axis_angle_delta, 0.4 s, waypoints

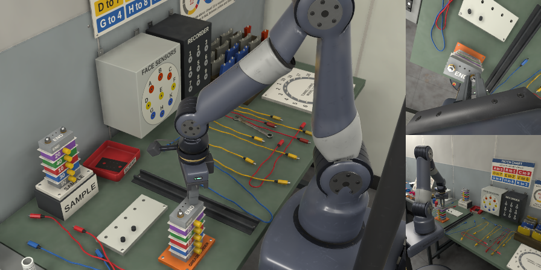R 348 140 166, 1 0 -100, 70 -72 1, 12. Base. Camera -93 826 943, 42 -69 -59, -85 -52 1

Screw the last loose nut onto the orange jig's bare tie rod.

position: 0.0 -0.1 0.0; rotation: -0.29 0.21 -0.93 0.2; gripper: 2.7
base: 0.0 0.0 0.0
